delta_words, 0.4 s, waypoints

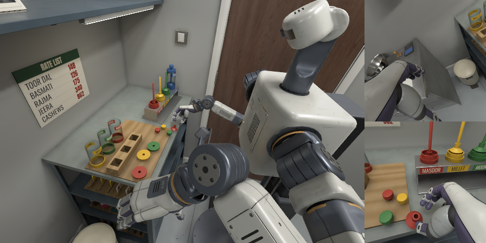R 21 681 888, -44 82 -37, -70 -5 71, 32, tips 15 23 124, 24 70 125, 6 71 125, -10 41 66, -21 39 60. L -34 404 192, 0 100 0, 100 0 -8, 96, tips 15 12 123, 21 -106 124, 4 -106 125, -13 -107 122, -28 -104 102. Base. Camera 1589, 4 61 79, 100 -7 0

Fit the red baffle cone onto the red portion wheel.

R left 8 down 15 near 5 tipaway 0 close 1t500500500i500499500m500500500l499500500 L right 0 B500500500
